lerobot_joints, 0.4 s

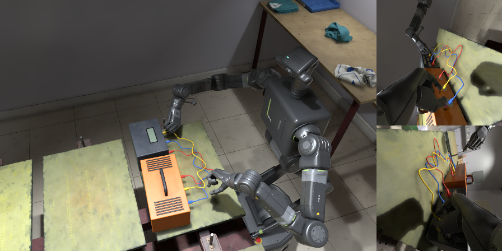R joints 40 47 -30 100 79 -64 -76, 534 -223 54, 59 1 -81, -2 100 0, 0, tips 19 38 124, 17 55 125, 7 45 63, -10 43 56, -22 42 51. L joints 33 55 -19 126 77 -70 -55, 433 204 130, 60 0 -80, 0 100 0, 11, tips 15 -29 124, 15 -65 125, 7 -44 74, -10 -40 66, -21 -39 59. Torso joints 302. Base. Camera 712 876 1286, -17 -66 -73, -97 25 1
{"right_j1.pos": 39.8, "right_j2.pos": 46.8, "right_j3.pos": -30.0, "right_j4.pos": 99.6, "right_j5.pos": 78.9, "right_j6.pos": -63.7, "right_j7.pos": -75.9, "right_grip.pos": 0, "right_thumb_x.pos": 18.7, "right_thumb_y.pos": 38.3, "right_thumb_z.pos": 123.6, "right_index_x.pos": 16.8, "right_index_y.pos": 55.2, "right_index_z.pos": 124.6, "right_middle_x.pos": 6.8, "right_middle_y.pos": 45.2, "right_middle_z.pos": 63.3, "right_ring_x.pos": -10.4, "right_ring_y.pos": 43.1, "right_ring_z.pos": 55.9, "right_little_x.pos": -22.0, "right_little_y.pos": 41.5, "right_little_z.pos": 51.1, "left_j1.pos": 33.2, "left_j2.pos": 55.2, "left_j3.pos": -18.8, "left_j4.pos": 126.2, "left_j5.pos": 77.4, "left_j6.pos": -69.9, "left_j7.pos": -55.2, "left_grip.pos": 11, "left_thumb_x.pos": 15.3, "left_thumb_y.pos": -28.8, "left_thumb_z.pos": 124.4, "left_index_x.pos": 15.3, "left_index_y.pos": -64.8, "left_index_z.pos": 125.4, "left_middle_x.pos": 6.6, "left_middle_y.pos": -43.9, "left_middle_z.pos": 74.0, "left_ring_x.pos": -9.7, "left_ring_y.pos": -39.9, "left_ring_z.pos": 65.9, "left_little_x.pos": -21.5, "left_little_y.pos": -39.3, "left_little_z.pos": 59.5, "t1.pos": 302.4, "forward.pos": 0.0, "left.pos": 0.0, "turn_left.pos": 0.0}

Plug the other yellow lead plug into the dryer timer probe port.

{"right_j1.pos": 40.0, "right_j2.pos": 46.6, "right_j3.pos": -29.9, "right_j4.pos": 98.9, "right_j5.pos": 78.5, "right_j6.pos": -63.1, "right_j7.pos": -76.3, "right_grip.pos": 0, "right_thumb_x.pos": 16.2, "right_thumb_y.pos": 48.8, "right_thumb_z.pos": 119.6, "right_index_x.pos": 17.8, "right_index_y.pos": 45.2, "right_index_z.pos": 120.5, "right_middle_x.pos": 6.8, "right_middle_y.pos": 45.2, "right_middle_z.pos": 63.1, "right_ring_x.pos": -10.2, "right_ring_y.pos": 43.1, "right_ring_z.pos": 56.0, "right_little_x.pos": -21.5, "right_little_y.pos": 41.5, "right_little_z.pos": 51.6, "left_j1.pos": 33.2, "left_j2.pos": 55.2, "left_j3.pos": -18.8, "left_j4.pos": 126.3, "left_j5.pos": 77.4, "left_j6.pos": -69.9, "left_j7.pos": -55.1, "left_grip.pos": 11, "left_thumb_x.pos": 15.4, "left_thumb_y.pos": -28.4, "left_thumb_z.pos": 124.7, "left_index_x.pos": 15.2, "left_index_y.pos": -64.6, "left_index_z.pos": 125.4, "left_middle_x.pos": 5.7, "left_middle_y.pos": -43.7, "left_middle_z.pos": 73.7, "left_ring_x.pos": -9.8, "left_ring_y.pos": -39.8, "left_ring_z.pos": 65.9, "left_little_x.pos": -21.1, "left_little_y.pos": -39.6, "left_little_z.pos": 59.6, "t1.pos": 302.4, "forward.pos": 0.2, "left.pos": 0.0, "turn_left.pos": 0.0}
